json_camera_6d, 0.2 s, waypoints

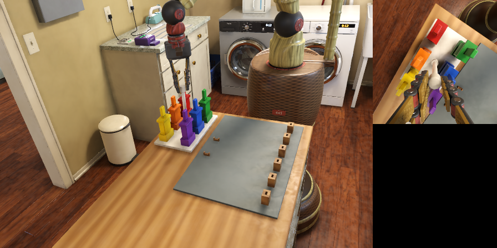R -16 -151 1182, 10 85 52, 98 -16 7, 23. Base. Camera 708, -10 -84 -53
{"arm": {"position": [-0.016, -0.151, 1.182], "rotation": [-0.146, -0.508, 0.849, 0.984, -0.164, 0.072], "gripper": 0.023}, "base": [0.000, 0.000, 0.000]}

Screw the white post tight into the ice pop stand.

{"arm": {"position": [-0.018, -0.152, 1.183], "rotation": [0.094, -0.533, 0.841, 0.990, -0.037, -0.134], "gripper": 0.012}, "base": [0.000, 0.000, 0.000]}
